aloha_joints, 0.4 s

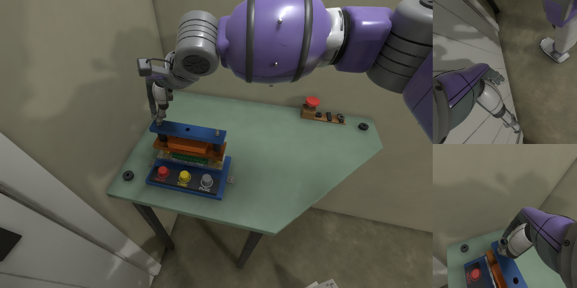R joints 118 28 -96 100 66 -51 67, 545 50 990, -10 28 -96, 94 34 0, 9, tips 15 30 124, 15 63 125, 6 45 63, -10 43 56. L joints 2 14 -6 37 -1 -15 9, -34 331 403, -62 17 -77, -78 -7 62, 96, tips 15 12 123, 21 -106 124, 4 -106 125, -13 -107 122. Torso joints 430. Base. Head -12 50. Camera 162 -16 1308, 63 -13 -77, -21 -98 0
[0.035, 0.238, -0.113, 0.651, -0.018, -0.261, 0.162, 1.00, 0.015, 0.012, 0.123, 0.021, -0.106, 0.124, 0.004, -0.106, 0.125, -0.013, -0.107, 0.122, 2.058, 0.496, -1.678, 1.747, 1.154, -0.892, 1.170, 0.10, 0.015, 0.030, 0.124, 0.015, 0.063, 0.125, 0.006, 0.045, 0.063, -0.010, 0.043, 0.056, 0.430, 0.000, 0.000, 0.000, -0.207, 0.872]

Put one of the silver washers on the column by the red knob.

[0.032, 0.239, -0.113, 0.656, -0.017, -0.263, 0.163, 1.00, 0.015, 0.012, 0.123, 0.021, -0.106, 0.124, 0.004, -0.106, 0.125, -0.013, -0.107, 0.122, 2.031, 0.503, -1.697, 1.752, 1.112, -0.860, 1.191, 0.00, 0.016, 0.037, 0.122, 0.016, 0.057, 0.123, 0.006, 0.045, 0.064, -0.010, 0.042, 0.057, 0.430, 0.000, 0.000, 0.000, -0.208, 0.872]
